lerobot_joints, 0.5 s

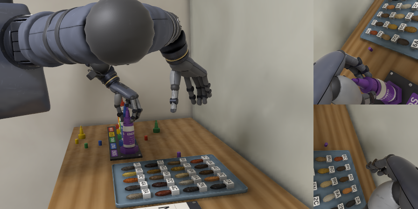R joints 90 94 -86 136 -105 60 -150, 406 -315 237, 0 0 -100, 96 30 0, 96, tips 15 -12 123, 21 106 124, 4 106 125, -13 107 122, -28 104 102. L joints 109 35 -129 120 58 -28 49, 451 48 135, 0 0 -100, -56 83 0, 23, tips 15 -28 124, 23 -66 125, 5 -66 124, -10 -41 57, -22 -41 51. Torso joints 764. Base. Camera -173 -949 395, 60 78 -18, 79 -61 -5
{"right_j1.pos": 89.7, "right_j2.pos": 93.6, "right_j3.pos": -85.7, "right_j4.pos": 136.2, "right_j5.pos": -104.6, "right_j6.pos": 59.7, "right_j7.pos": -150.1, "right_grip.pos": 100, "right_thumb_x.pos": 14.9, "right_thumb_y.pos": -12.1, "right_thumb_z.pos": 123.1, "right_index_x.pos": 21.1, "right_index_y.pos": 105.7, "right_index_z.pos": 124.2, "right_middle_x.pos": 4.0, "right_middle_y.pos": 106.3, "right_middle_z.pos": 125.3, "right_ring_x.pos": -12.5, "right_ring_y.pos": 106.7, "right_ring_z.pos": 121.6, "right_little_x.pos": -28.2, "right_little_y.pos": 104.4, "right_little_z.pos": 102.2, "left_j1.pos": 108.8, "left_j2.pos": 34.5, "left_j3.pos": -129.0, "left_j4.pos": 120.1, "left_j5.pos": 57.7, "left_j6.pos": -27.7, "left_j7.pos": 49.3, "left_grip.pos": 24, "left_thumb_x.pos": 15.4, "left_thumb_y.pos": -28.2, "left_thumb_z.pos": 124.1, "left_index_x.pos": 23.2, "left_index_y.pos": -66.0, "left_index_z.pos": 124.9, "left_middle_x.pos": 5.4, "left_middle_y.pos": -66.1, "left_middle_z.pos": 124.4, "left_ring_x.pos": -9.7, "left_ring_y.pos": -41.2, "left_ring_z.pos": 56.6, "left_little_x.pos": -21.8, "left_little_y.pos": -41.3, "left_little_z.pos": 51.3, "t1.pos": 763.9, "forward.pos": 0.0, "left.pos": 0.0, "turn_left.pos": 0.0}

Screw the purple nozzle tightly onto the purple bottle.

{"right_j1.pos": 89.8, "right_j2.pos": 93.5, "right_j3.pos": -85.5, "right_j4.pos": 136.3, "right_j5.pos": -104.5, "right_j6.pos": 59.9, "right_j7.pos": -150.1, "right_grip.pos": 100, "right_thumb_x.pos": 14.9, "right_thumb_y.pos": -12.0, "right_thumb_z.pos": 123.1, "right_index_x.pos": 21.1, "right_index_y.pos": 105.6, "right_index_z.pos": 124.3, "right_middle_x.pos": 3.9, "right_middle_y.pos": 106.3, "right_middle_z.pos": 125.3, "right_ring_x.pos": -12.6, "right_ring_y.pos": 106.7, "right_ring_z.pos": 121.6, "right_little_x.pos": -28.2, "right_little_y.pos": 104.3, "right_little_z.pos": 102.2, "left_j1.pos": 118.6, "left_j2.pos": 26.1, "left_j3.pos": -142.6, "left_j4.pos": 115.9, "left_j5.pos": 84.0, "left_j6.pos": -9.3, "left_j7.pos": 21.1, "left_grip.pos": 8, "left_thumb_x.pos": 15.4, "left_thumb_y.pos": -46.2, "left_thumb_z.pos": 119.0, "left_index_x.pos": 22.4, "left_index_y.pos": -56.8, "left_index_z.pos": 122.5, "left_middle_x.pos": 5.9, "left_middle_y.pos": -59.2, "left_middle_z.pos": 122.2, "left_ring_x.pos": -10.2, "left_ring_y.pos": -42.2, "left_ring_z.pos": 56.1, "left_little_x.pos": -21.2, "left_little_y.pos": -40.5, "left_little_z.pos": 51.8, "t1.pos": 763.0, "forward.pos": 0.0, "left.pos": 0.0, "turn_left.pos": 0.0}
